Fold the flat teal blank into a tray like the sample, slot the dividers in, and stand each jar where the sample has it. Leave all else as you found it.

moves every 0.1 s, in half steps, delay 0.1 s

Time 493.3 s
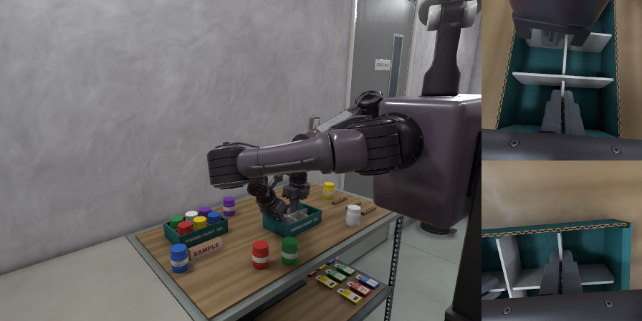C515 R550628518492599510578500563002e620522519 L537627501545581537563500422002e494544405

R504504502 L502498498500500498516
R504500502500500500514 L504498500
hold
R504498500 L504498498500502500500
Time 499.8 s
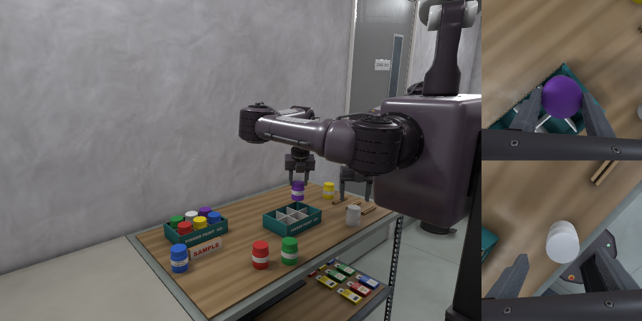C515 R606610508500600501599500488080e671514529 L555599524503595531599500489046e511526443

hold
hold
hold
L499496494
hold
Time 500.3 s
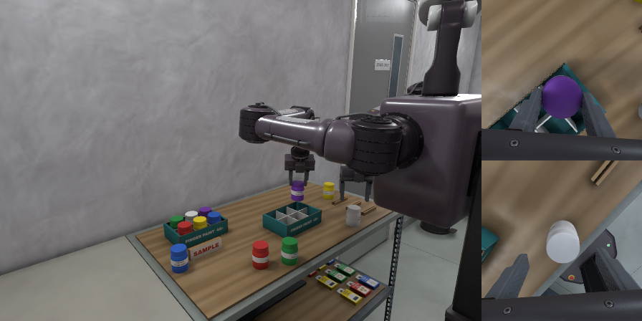C515 R606610508500600501599500488080e671515529 L555599524503595531599500489046e511526443

L498498496
hold
hold
L498520498
L498540500
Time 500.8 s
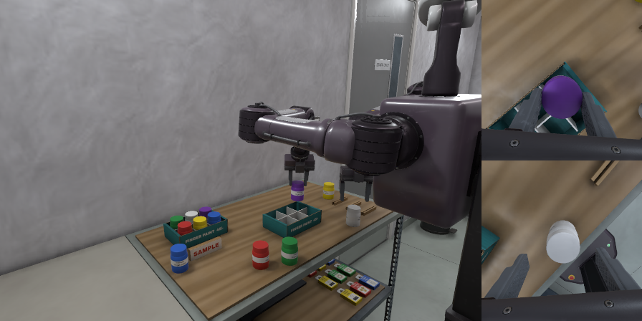C515 R606610508500600501599500488080e671515529 L555599524503595531599500489046e511526442

L500548500500500498500
R500502498 L500546498
R502520496 L500552496
R502538496500502500500e487512505 L500554496
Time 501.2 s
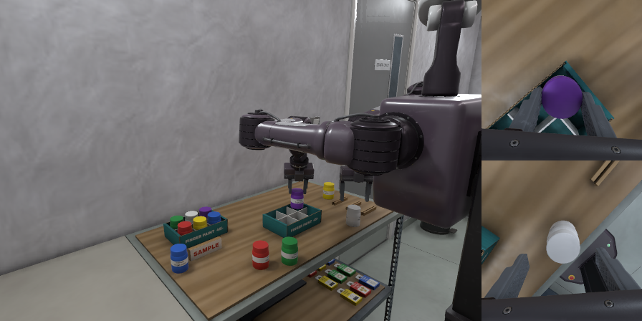C515 R606610508500600501599500488080e671515529 L554609524504595531599499489046e511531443

R502544498e487520507 L500544498
R500540498500500500462e487520507 L500528498500500500516
R500524496 L500512496
L500502496
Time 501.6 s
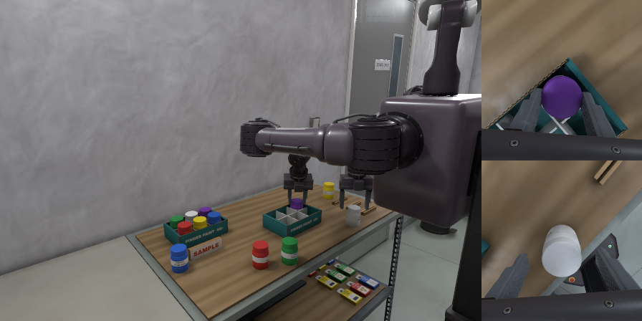C515 R606620508500600500599500487080e669519530 L554619524504595531599499489046e511536443

hold
R500498498
hold
hold
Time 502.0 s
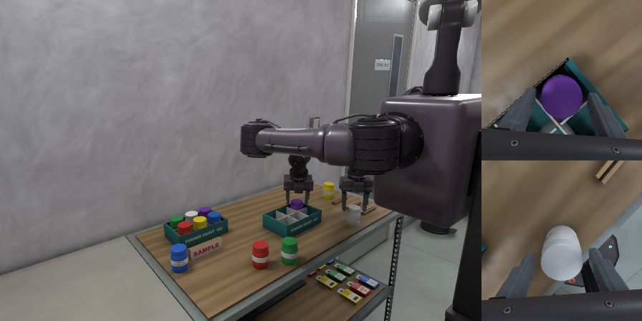C515 R606620508500600500599500488050e669519530 L554619524504595531599499489062e511536443

hold
R500494498500500500492 L500494496500500500518
R500470498 L500472496494500501500
R498438496 L495450493490502503500
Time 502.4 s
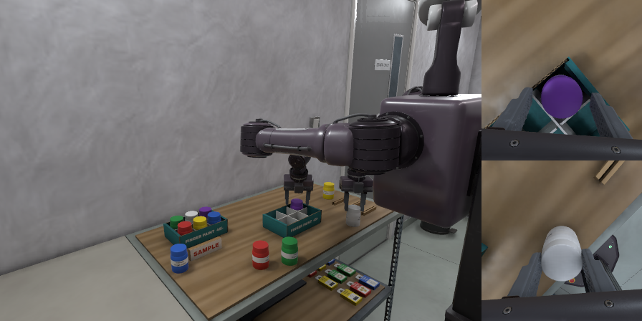C515 R607620508500600500599500488047e670518530 L554619524504595530599499489080e512535444

R490410497500500500504 L471444474487512505500
R476398499e492430481 L439454451487524507500e473458475
R435424503e447434486 L417474434489534509500e457464451
R396460508e404464495 L406492425493538509500e455464436
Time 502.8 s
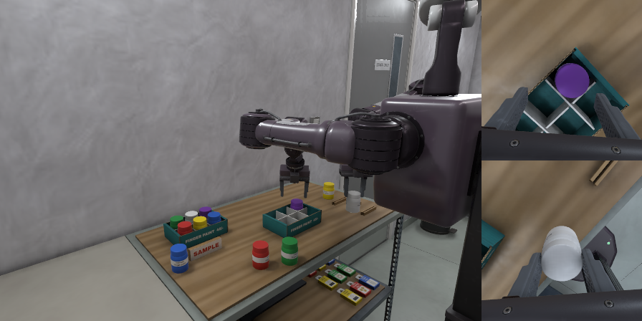C515 R605603509500600500599500487047e671509527 L548609520503598522598502480080e509529441

R374486512500498500500e384488497 L402504424495540507500e456468428
R370498513e380498490 L404504426495540507500e460478427
R374504512e381506480 L410502423495540507500e464488427
R378504512 L412500423495540507500e470492426
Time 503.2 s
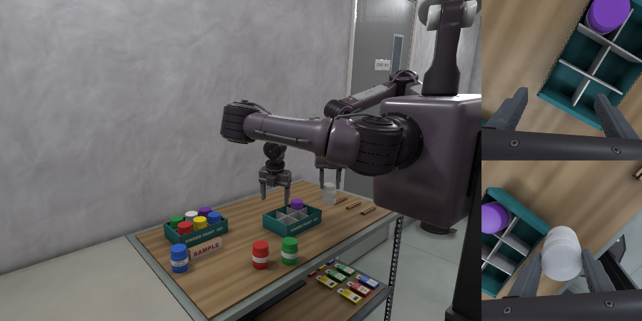C515 R575598511501600500599499488047e641504524 L525609501502599516585506448080e498521421

R378502512502498502500 L410500423495542507500e478494431
R382502512 L408500425495542507500e483496436
R406502511 L408500427495540505500e487494436
R435500509 L410502427493540505500
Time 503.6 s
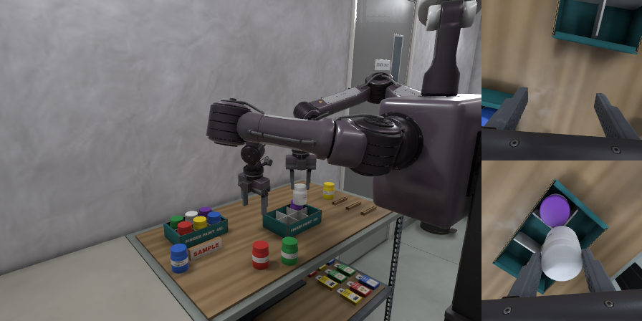C515 R549599514501600500599499489047e619507515 L504609485502599512565508424080e493520404

R469500506 L412500427493542505500
L412500427495542505500
L412500425495540505500
L410500427495540505500
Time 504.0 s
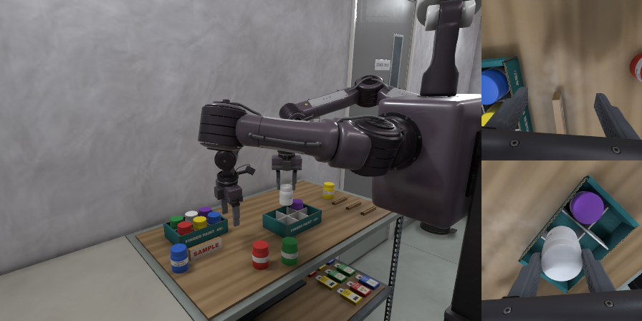C515 R542600515500600500599500489047e615508512 L484610468502600508539506408080e492520391

L408500427493542505500e501498474
L408502427494542503500e502496484
L412500429494540503500e501500490
L417500432494538503500
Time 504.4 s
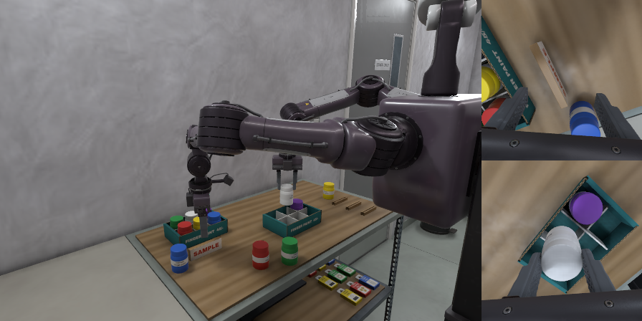C515 R542600515500600500599500489047e615508512 L466610454501600504512504401080e493520386

L436498444496530502500
L458498463498522502500
L480498480
L497498494500504502500
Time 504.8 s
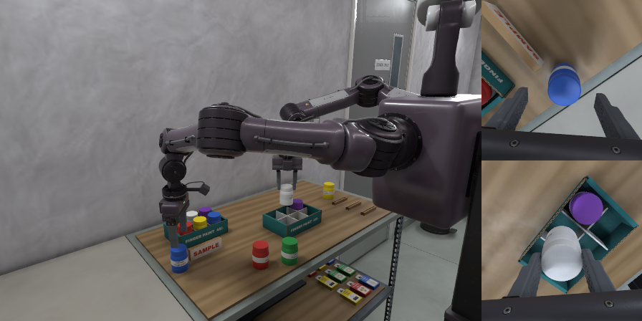C515 R542600515500600500599500489047e615508512 L450611442501600500488500401080e493521384

hold
hold
hold
hold
